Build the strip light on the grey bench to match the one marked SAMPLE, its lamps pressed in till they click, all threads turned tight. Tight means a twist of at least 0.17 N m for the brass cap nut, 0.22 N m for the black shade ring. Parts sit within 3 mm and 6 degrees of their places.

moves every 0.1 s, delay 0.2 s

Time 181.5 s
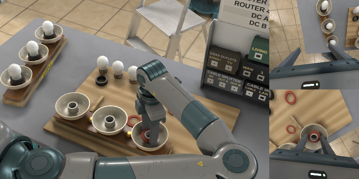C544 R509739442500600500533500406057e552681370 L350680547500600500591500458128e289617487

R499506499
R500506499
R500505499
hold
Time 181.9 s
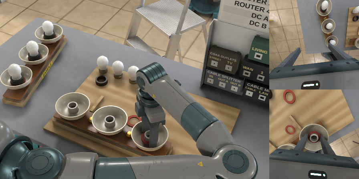C544 R508742442500600500533500406057e552682370 L350680547500600500591500458128e289617487

hold
hold
hold
R499499499500500499510
R499499499500500500506
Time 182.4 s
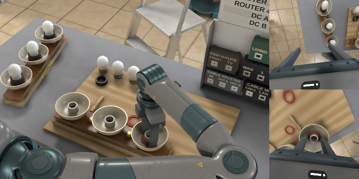C544 R509743442500600500533500406057e552683370 L350680547500600500591500458128e289617487

hold
hold
hold
hold
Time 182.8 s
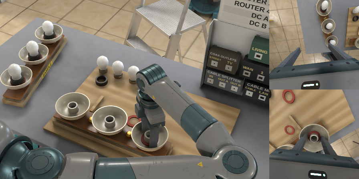C544 R508743442500600500533500406063e552683370 L350680547500600500591500458128e289617487

R500495499501498499500
R500487499500495499500
R500477501500490500500
R502468504500486500500
R507466514500483500503
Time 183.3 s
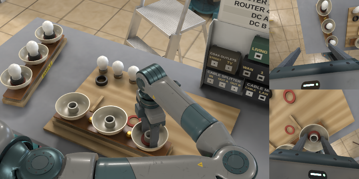C544 R509742442500600500535500406063e552682370 L350680547500600500591500458128e289617487

R515471527500481500500
R523482543500481500500e497494534
R531496558500481500500e496498541
R536509568500481500500e493501550
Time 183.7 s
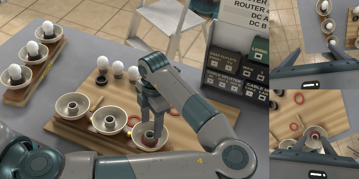C544 R511732446500600500551500414066e552679373 L350680547500600500591500458128e289617487

R539521571501481499500
R538530569501481499503
R536536565501481499500
R531539555501482499500
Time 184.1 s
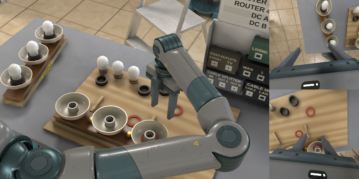C544 R521733467499600499568500427066e550679388 L350680547500600500591500458128e289617487

R524537543501484498500
R516529528502487498500
R509519516502491498500
R505510507
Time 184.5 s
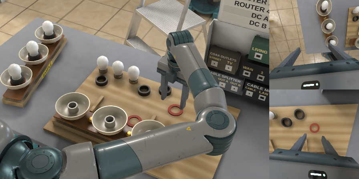C544 R532745486498600499582501442069e546684402 L350680547500600500591500458128e289617487

R502504503
hold
hold
R500500499500500500500
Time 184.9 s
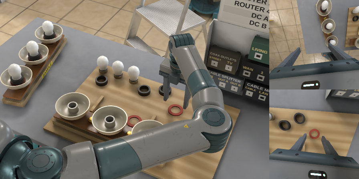C544 R534750490500600500586500449069e545686405 L350680547500600500591500458128e289617487

hold
R500500499
R500507499
R501515499
R501523499
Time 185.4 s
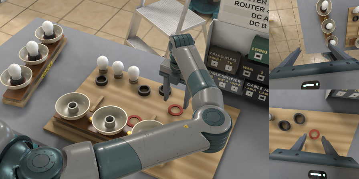C544 R534750490500600500586500449069e545687405 L350680547500600500591500458128e289617487

R501526499
R500520499
R499513499
hold
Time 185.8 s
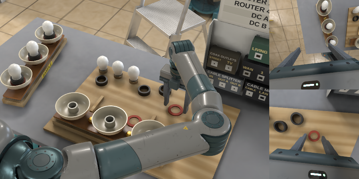C544 R535757490500600500586500449069e545689405 L350680547500600500591500458128e289617487

R499502499500500500476
hold
hold
R500499499
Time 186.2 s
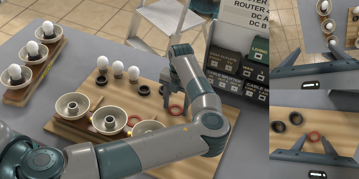C544 R535760490500600500586500449069e545691405 L350680547500600500591500458128e289617487

hold
hold
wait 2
R500492499
R499483498
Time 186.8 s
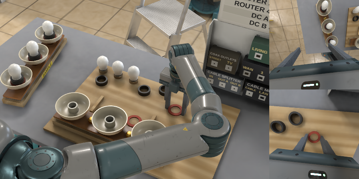C544 R535760490500600500586500449057e545691405 L350680547500600500591500458128e289617487

R494466496
R487453493
R475445487
R464444481e502473494
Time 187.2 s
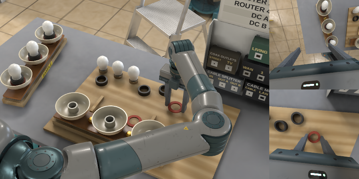C544 R534756490500600500586500449057e545689405 L350680547500600500591500458128e289617487

R451450474
R442459468
R434470464
R430479462
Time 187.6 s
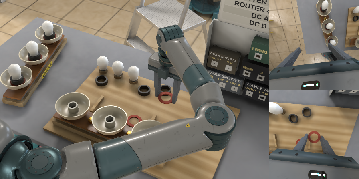C544 R522737484501600501586500449057e546681403 L350680547500600500591500458128e289617487

R428488461
R428496461
R430504462e495497514
R435510465
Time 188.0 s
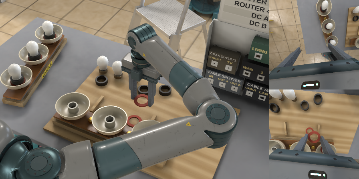C544 R503730474501600501586500449057e546677402 L350680547500600500591500458128e289617487

R447513471
R459514478
R474511485
R485507491
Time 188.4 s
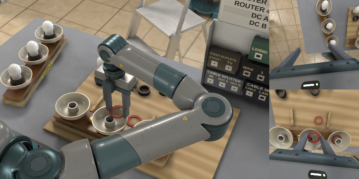C544 R480733462501600501586499449057e545677407 L350680547500600500591500458128e289617487

R493503495
hold
hold
hold
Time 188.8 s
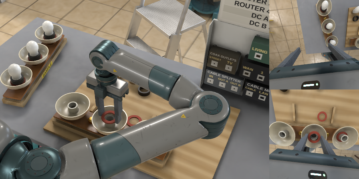C544 R475735459500600500586500449057e543678410 L350680547500600500591500458128e289617487

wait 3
R500500499
R500501499
R500503499
R500504499
R500505499
R500506499
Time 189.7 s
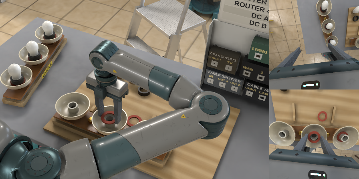C544 R475736459500600500586500449057e543678410 L350680547500600500591500458128e289617487

R500507499
R500507498
R500507498
R500507499
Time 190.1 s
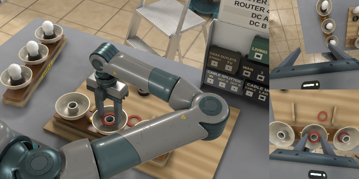C544 R475738459500600500586500449057e544680410 L350680547500600500591500458128e289617487

R500507499
R500506499
R499506499
R499506499
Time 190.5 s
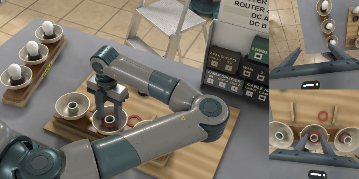C544 R475741459500600500586500449057e544681410 L350680547500600500591500458128e289617487

R500506499
hold
hold
hold
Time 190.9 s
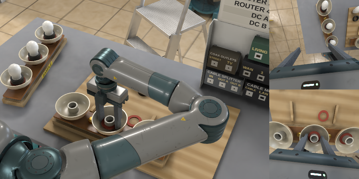C544 R475742459500600500586500449057e544683410 L350680547500600500591500458128e289617487

hold
R499499499500500500510
R499499499500500500506
hold
hold
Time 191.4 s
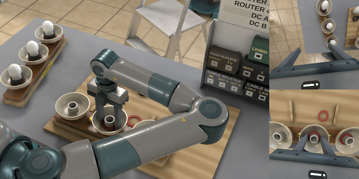C544 R475743459500600500586500449061e544683410 L350680547500600500591500458128e289617487

R500496499
R500489499
R501476500
R504461502
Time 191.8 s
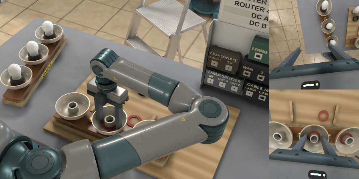C544 R475743459500600500586500449063e544683410 L350680547500600500591500458128e289617487

R510454507e499474499
R517455515e500475497
R525466521
R530481527
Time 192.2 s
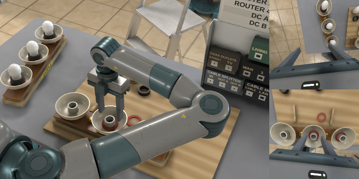C544 R477731461500600500586500449063e543677410 L350680547500600500591500458128e289617487

R534501529500498500500
R534520530501494500500
R531539526501489499503
R525553521501485499500
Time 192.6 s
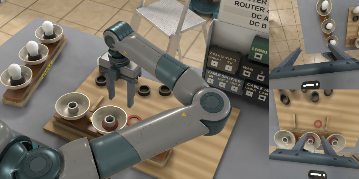C544 R486726470499600499586500450063e544674409 L350680547500600500591500458128e289617487

R517556514501483499504e500529501
R510551508501483499500e500524500
R504537503501486500500
R501523500501491500500
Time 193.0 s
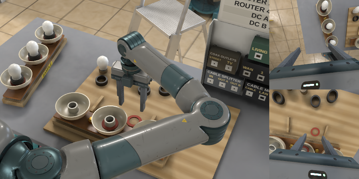C544 R494742477499600499593500464069e544682408 L350680547500600500591500458128e289617487

R500512499501495500500
hold
hold
hold
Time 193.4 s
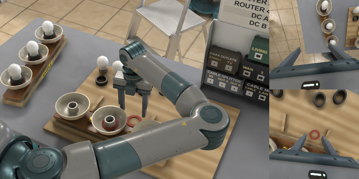C544 R495750477500600500597501474069e544687408 L350680547500600500591500458128e289617487

hold
R501507497
R502514495
R502523495
R501526496
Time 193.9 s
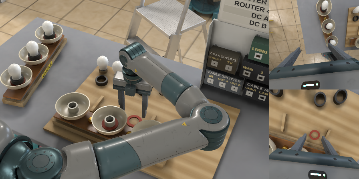C544 R495750477500600500597500475069e544687408 L350680547500600500591500458128e289617487

R500521498
R500514499
hold
R500502499500500500476
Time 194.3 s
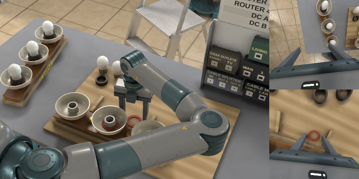C544 R495758476500600500597500475069e545691406 L350680547500600500591500458128e289617487

hold
hold
hold
hold
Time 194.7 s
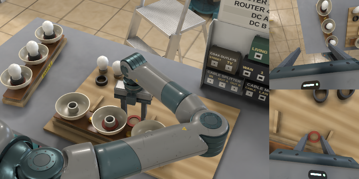C544 R496760476500600500597500475057e545692406 L350680547500600500591500458128e289617487

hold
R500491499
R500481499
R500461499
R499444499
R498435499
R494436499e496465509
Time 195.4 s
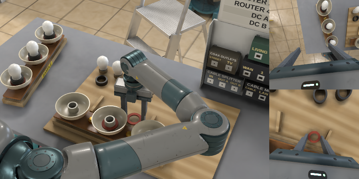C544 R496755476500600500597501474057e545690406 L350680547500600500591500458128e289617487

R483443499e493469515
R468452499e488472524
R447464499e482477535
R431475499
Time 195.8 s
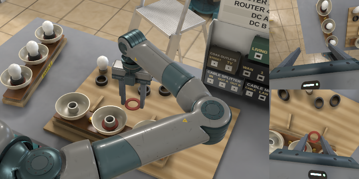C544 R494735476500600500597500474057e544679408 L350680547500600500591500458128e289617487

R420488498
R416498498
R417510498
R423519497
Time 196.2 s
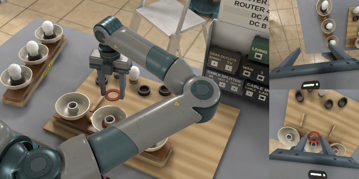C544 R478726476500600500597500474057e537672421 L350680547500600500591500458128e289617487

R437524497
R454524497e473511531
R472519498
R485512498
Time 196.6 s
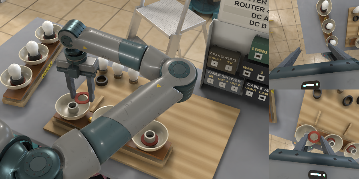C544 R449730476501600500597499474057e524673439 L349680548500600500591500458128e289617487

hold
hold
R499500499
hold
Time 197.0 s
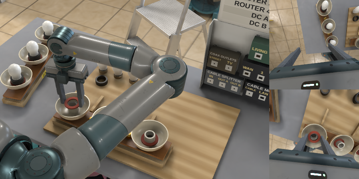C544 R442735476500600500597500474057e520675444 L350680547500600500591500458128e289617487

hold
hold
hold
hold
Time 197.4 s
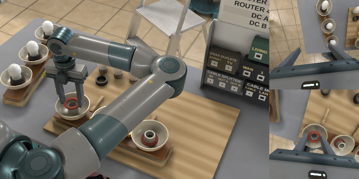C544 R441735476500600500597500475057e520676444 L349680547500600500591500458128e289617487

R500501498
R500502498
R500504498
R500505498
R500506498
R500507498
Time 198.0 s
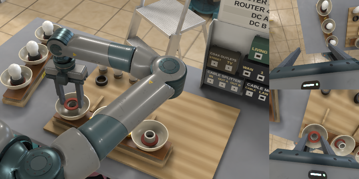C544 R441736476500600500597500475057e520676444 L349680547500600500591500458128e289617487

R500499499
hold
hold
hold
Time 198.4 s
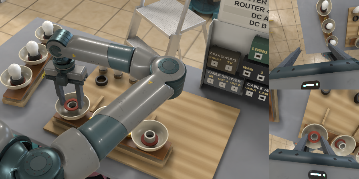C544 R441737475500600500597500475057e519677444 L349680547500600500591500458128e289617487

hold
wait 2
R501498498
R501497498
hold
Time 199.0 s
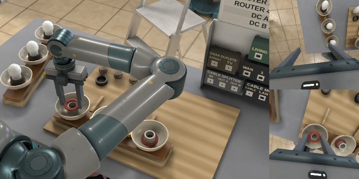C544 R441737476500600500597500475057e520677444 L349680547500600500591500458128e289617487

R501498498
R501501498
R501503498
R501505498
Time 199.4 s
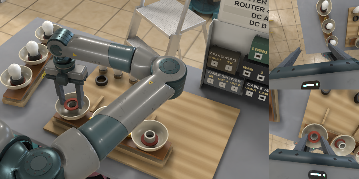C544 R441736475500600500597500475057e520676444 L349680547500600500591500458128e289617487

R501506499
R501506499
R500506499
R500506499
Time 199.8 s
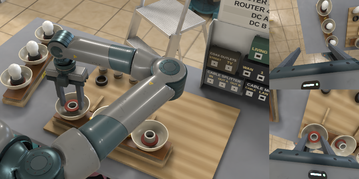C544 R441738475500600500597500475057e520677444 L349680547500600500591500458128e289617487

R500506498
R500507498
R501507498
R501507499
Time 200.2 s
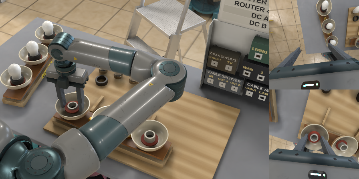C544 R441740475500600500597500475057e520679444 L349680547500600500591500458128e289617487

R501506499
hold
hold
hold
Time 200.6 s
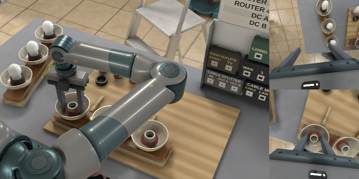C544 R441743475500600500597500475057e520681444 L349680547500600500591500458128e289617487

R500499499500500499510
R500499499500500499506
hold
R500495498
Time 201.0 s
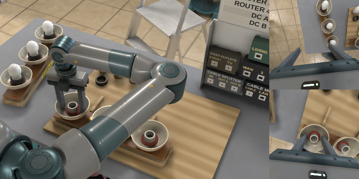C544 R441743475500600500597500475065e520681444 L349680547500600500591500458128e289617487

R501488498500499500500
R501479499501498500500
R501471500501497500500
R503470506500497500500
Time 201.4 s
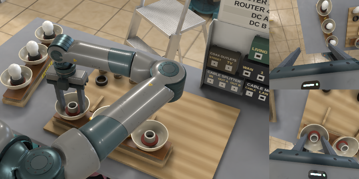C544 R441742475501600500597499475063e520680444 L349680548500600500591500458128e289617487

R507475515500497500500
R513486531500497500500
R519496547500497500500
R524505560500497500500e492505508
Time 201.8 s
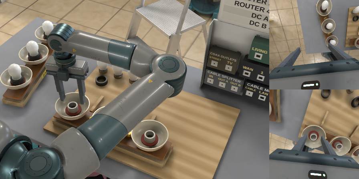C544 R443733478501600500598499478063e519675444 L349680547500600500591500458128e289617487

R528512567500497500500
R529517570501497500500
R530522571501496500500
R528526568
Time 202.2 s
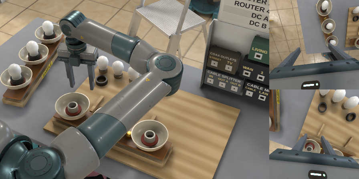C544 R450734498500600499598500482063e517676446 L349680548500600500591500458128e289617487

R527529563502497499500
R522529553502497499500
R517525540502497499500
R512518527
